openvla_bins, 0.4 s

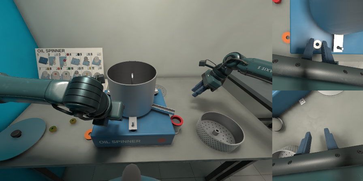R 314 8 589, -43 61 66, 32 -58 75, 34. L -88 96 407, 6 42 91, 99 9 -11, 21. Base. Head -2 38. Camera 484, 0 -79 -62

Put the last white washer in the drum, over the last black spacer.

128 128 128 128 128 128 80 177 134 109 128 128 128 29 128 128 128 128 128
